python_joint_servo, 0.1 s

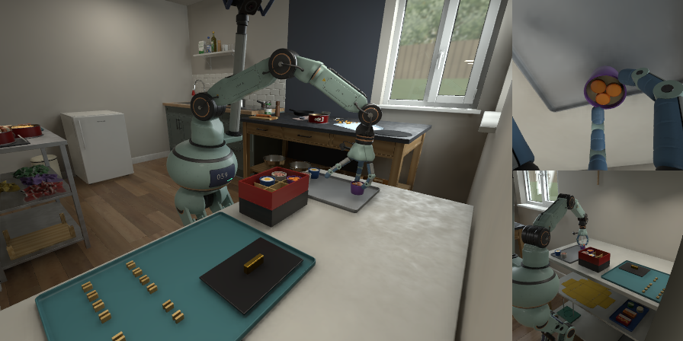R joints -21 51 65 -5 58 -20, 567 218 849, -4 -3 -100, 73 68 -5, 106, tips 0 -111 126, 31 18 147, -31 18 147. Torso joints 263. Base. Camera 882 -679 1194, -64 69 -33, 73 68 0
arm.servo_j([-0.360, 0.897, 1.141, -0.080, 1.017, -0.347])
arm.gripper.move(0.106)
arm.move_thumb(0.000, -0.111, 0.126)
arm.move_index(0.031, 0.018, 0.147)
arm.move_middle(-0.031, 0.018, 0.147)
torso.move(0.263)
base.move(0.000, 0.000, 0.000)

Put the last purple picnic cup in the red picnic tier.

arm.servo_j([-0.352, 0.814, 1.190, -0.077, 1.050, -0.358])
arm.gripper.move(0.091)
arm.move_thumb(0.000, -0.112, 0.126)
arm.move_index(0.021, 0.017, 0.145)
arm.move_middle(-0.020, 0.018, 0.145)
